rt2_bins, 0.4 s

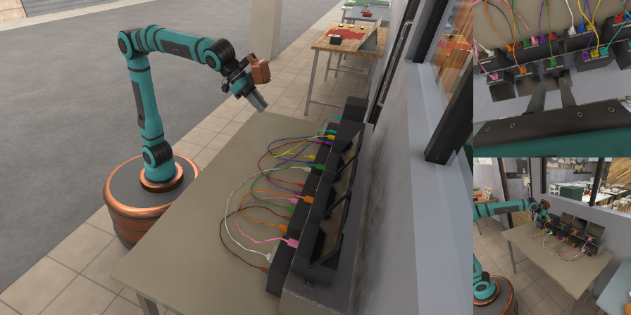R 674 -296 345, 71 -16 -68, 22 98 0, 27. Camera 773 -1183 783, -17 79 -60, 98 22 1

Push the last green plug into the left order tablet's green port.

1 128 128 128 128 128 128 193
